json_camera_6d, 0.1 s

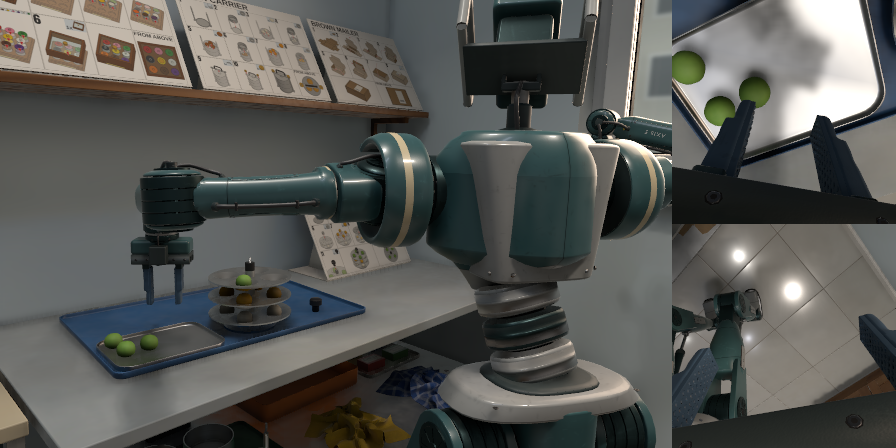R 599 -22 1200, -2 99 15, 97 -2 26, 110. L -345 148 1041, -2 99 15, 100 0 9, 44. Base. Camera 419, 2 -99 -15
{"right": {"position": [0.599, -0.022, 1.200], "rotation": [-0.260, -0.151, 0.954, 0.965, -0.020, 0.260], "gripper": 0.110}, "left": {"position": [-0.345, 0.148, 1.041], "rotation": [-0.089, -0.155, 0.984, 0.996, 0.001, 0.090], "gripper": 0.044}, "base": [0.000, 0.000, 0.000]}

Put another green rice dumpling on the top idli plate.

{"right": {"position": [0.599, -0.021, 1.200], "rotation": [-0.261, -0.150, 0.954, 0.965, -0.021, 0.260], "gripper": 0.110}, "left": {"position": [-0.371, 0.185, 1.029], "rotation": [-0.037, -0.154, 0.987, 0.999, 0.018, 0.040], "gripper": 0.044}, "base": [0.000, 0.000, 0.000]}
